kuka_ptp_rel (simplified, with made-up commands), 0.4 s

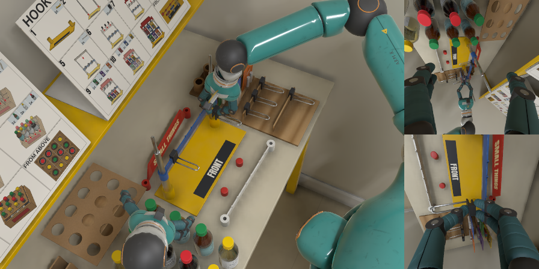R joints 100 69 -88 98 94 -73 50, 525 -250 206, 20 0 -98, 98 0 20, 8, tips 0 -12 146, 12 12 147, -12 13 147. L joints 87 72 -60 116 -84 57 67, 481 94 304, 36 -54 -76, 93 12 35, 126, tips 0 75 145, 12 -74 147, -12 -74 147. Torso joints 483. Base. Camera 168 352 1208, 30 -44 -85, -88 -48 -6

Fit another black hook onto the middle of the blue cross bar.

R: PTP_REL {A1 1.25, A2 -12.43, A3 1.40, A4 -13.04, A5 0.54, A6 -2.63, A7 0.04}
R: GRIP(0.0)
L: PTP_REL {A1 0.08, A2 -0.04, A3 0.01, A4 0.05, A5 -0.06, A6 0.05, A7 0.13}
